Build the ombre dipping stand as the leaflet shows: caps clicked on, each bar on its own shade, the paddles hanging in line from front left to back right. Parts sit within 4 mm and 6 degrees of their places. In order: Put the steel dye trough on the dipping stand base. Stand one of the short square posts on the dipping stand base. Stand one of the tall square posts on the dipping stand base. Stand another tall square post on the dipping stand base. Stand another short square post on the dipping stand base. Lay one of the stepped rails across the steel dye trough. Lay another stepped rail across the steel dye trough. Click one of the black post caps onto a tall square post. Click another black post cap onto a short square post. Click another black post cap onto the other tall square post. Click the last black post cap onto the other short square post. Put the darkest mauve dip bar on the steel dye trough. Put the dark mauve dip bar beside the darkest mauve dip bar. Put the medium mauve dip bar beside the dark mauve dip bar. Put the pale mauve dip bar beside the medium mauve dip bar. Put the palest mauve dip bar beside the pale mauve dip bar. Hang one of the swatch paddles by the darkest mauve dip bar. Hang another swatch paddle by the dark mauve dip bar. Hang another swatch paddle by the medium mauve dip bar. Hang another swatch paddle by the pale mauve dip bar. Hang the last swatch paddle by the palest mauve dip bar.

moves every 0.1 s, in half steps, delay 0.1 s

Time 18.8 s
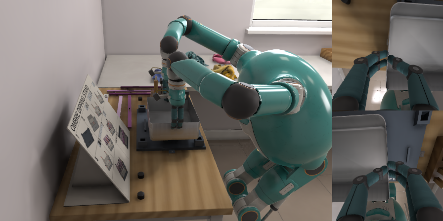C527 R505631545499600497491502600000t500493644i512506646m488506646e526568618 L511631485500600500490500599000t500508644i512494646m488494646e547579420

R493508563 L489508562
R496516534 L495516533
R499512511 L496514512
hold
R500498500 L498500499500502500500
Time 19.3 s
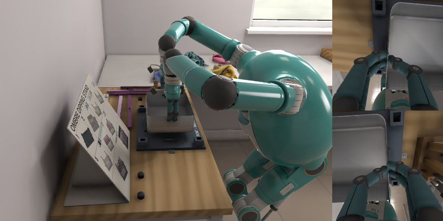C527 R503634559499600498493502600000t500493644i512506646m488506646e530571630 L508634500500600500491500600000t500507644i512494646m488494646e538579431

L500498500
hold
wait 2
L501500498
hold
R501500498
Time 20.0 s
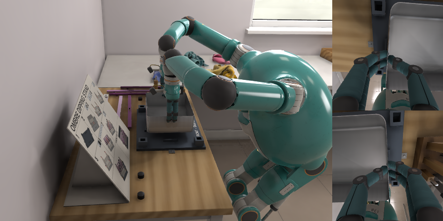C527 R503634559499600498493502600000t500493644i512506646m488506646e530571630 L508634499500600500492500600000t500508644i512494646m488494646e538579431

hold
hold
hold
R500504500504500496500 L500516500506498496500
R500512500508500493500 L500532500511498492500
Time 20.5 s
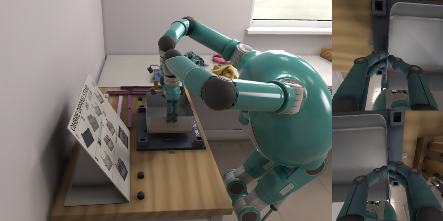C527 R503634559499600499493501600000t500493644i512506646m488506646e530571630 L508634499500600500492500600000t500507644i512494646m488494646e538579431

R499520497507500495500 L501534498508500493500
R498520499504498497500 L501524498
R497512496 L499514497503500499500
R496504494 L496504496502500501500
R497506496496500503500e502496501 L497502496498500504500m500526484
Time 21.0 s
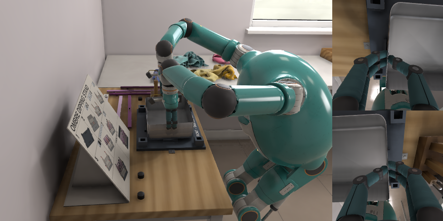C527 R503639559503600503492497600000t500493644i512507646m488506646e528573626 L508642499504600505491495599000t500507644i512494646m488494646e538584429

R502512501495500506500 L502504501495500506500
R506514505494500508500 L506504505495500506500
R508514506495500506500 L506506505495500506500
R504508504496500503500t500531478i500473484m500473484 L504502504498500504500
L502502501
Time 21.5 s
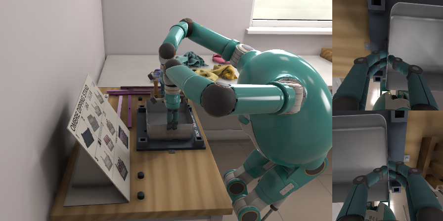C527 R503642559498600499492501600000t500493644i512507646m488506646e529573629 L508643499499600501491499600000t500507644i512494646m488494646e538583430

hold
hold
R500498500 L500498500
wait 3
R500500500t500520488i500483491m500483491 L500500500t500480489i500516492m500517492
Rt500504499i500497499m500497499 Lt500496499i500503499m500503499
Rt500499500i500501500m500501500 Lt500501500i500499500m500499500
Rt500498500i500502500m500502500 Lt500502500i500498500m500498500
Rt500497500i500503500m500503500 L500502500t500503499i500497499m500497499
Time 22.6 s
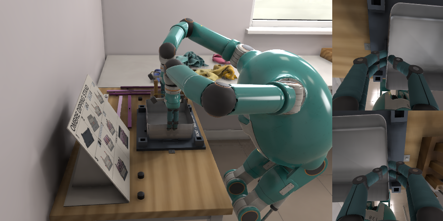C527 R503642559498600499492501600000t500491645i512508647m488508646e529573630 L508642499499600501491499600000t500510645i512492646m488492646e538583430

Rt500494500i500506500m500506500 Lt500506500i500493500m500493500
Rt500487500i500512500m500512500 Lt500513500i500487500m500487500
Rt500490500i500510500 Lt500510501i500489501m500489501
hold
hold
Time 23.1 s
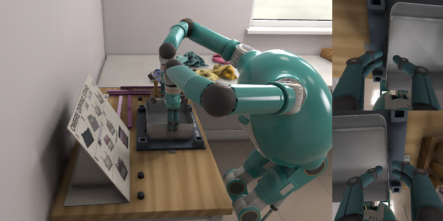C527 R503642559498600499492501600022t500479645i512519646m488519646e529573630 L508643499499600501491498600024t500521645i512481646m488481646e538584430

Rt500499500 Lm500499500
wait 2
R502484501500502500500 L500490500
R503464508500506500500 L500478500
R508444529500518500500 L500464500
R516434553500532500500 L502456501
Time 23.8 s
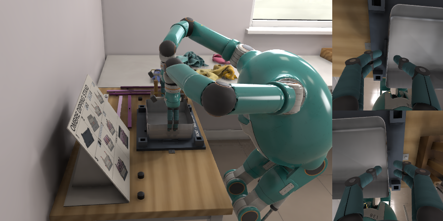C527 R504638560498600499494501600025t500478645i512521646m488521646e530572631 L508640499499600501491498600026t500522646i512479647m488479647e538583430

R523438574500544500500 L502462501
R528450590501554498500 L500472500
R530460596501558498500e574492571 L500486500
R529462598500558500500e580498567
R531464599500560500500e580508563
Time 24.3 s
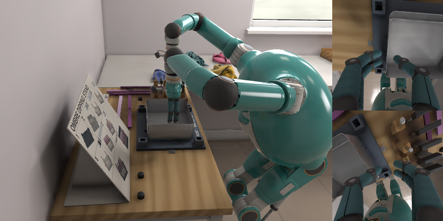C527 R510623581498600499537502593025t500478645i512521646m488521646e546568647 L509632499499600501491498600026t500522646i512479647m488479647e539579430

R531466599501560498500
R531468599501560498500
R530468600501560498500
R531468599503560499500
R531468599502560501500
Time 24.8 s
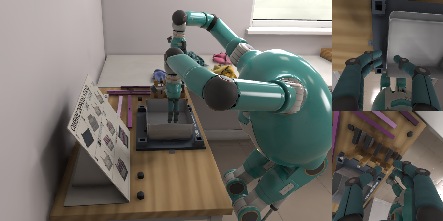C527 R519614608498600498581502558025t500478645i512521646m488521646e569572663 L509632500499600502491498600026t500522646i512479647m488479647e539579430

R528468595500558500500
R526472587501552498500
R521480564501540498500
R514486543503526499500
R505494521503512499500
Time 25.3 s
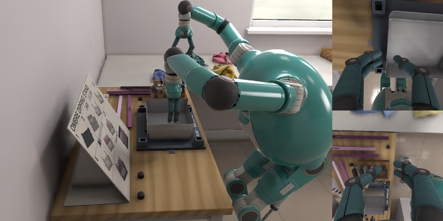C527 R526606632498600498599502511025t500478645i512521646m488521646e585579669 L509632500499600502491498600026t500522646i512479647m488479647e539579430

R500498504
R500500500500500500500
hold
hold
B496496500
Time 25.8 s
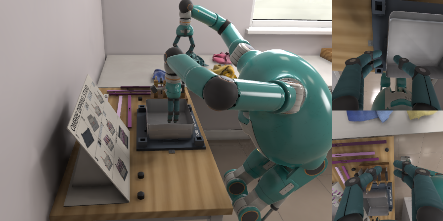C527 R527606635498600499600502506025t500478645i512521646m488521646e586579669 L509632500499600501491498600026t500522646i512479647m488479647e539579430

B490489500
B484482500
B479476500
B475471500
B472468500
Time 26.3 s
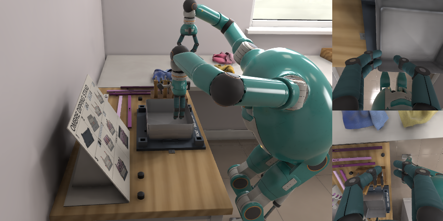C527 R534606644499600499600501506025t500478645i512521646m488521646e592579677 L516632509499600502491498600026t500522646i512479647m488479647e545579438

B472468500
B473470500
B476474500
B481479500
B487485500
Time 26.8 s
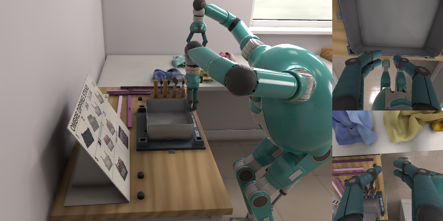C527 R548606662498600499600502506025t500478645i512521646m488521646e606579694 L530632526499600501491499600026t500522646i512479647m488479647e558579455

L496502498 B494492500
hold
hold
hold
hold
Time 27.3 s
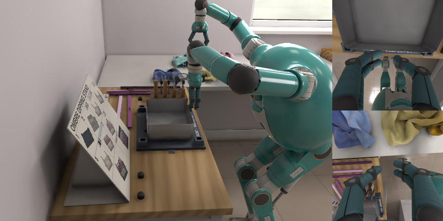C527 R549606664498600499600502506025t500478645i512521646m488521646e609579699 L531632529499600501491498600026t500522646i512479647m488479647e561579460

hold
hold
hold
L500498518500500509500
L499496542498500517500
L500494572496500530500
